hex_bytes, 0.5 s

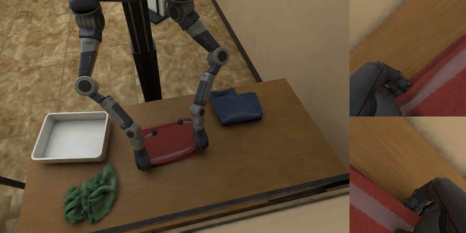R -170 1051 309, 0 100 0, 33 0 -94, 26, tips 15 26 125, 21 66 127, 4 68 126, -14 70 122, -29 71 111. L 117 1051 414, 0 100 0, -20 0 98, 31, tips 15 -24 124, 21 -69 126, 4 -70 126, -14 -72 124, -30 -73 111. Base. Camera 1079, -1 86 50, 100 1 0

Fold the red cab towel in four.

80082086080080080082E8008007FD7FD8137F97FE83E80181881880480481E7FC8007D585C8008008006D17FD8068047FB7E67FB8037F17FB80E7D97EE80F7D37FA800800800
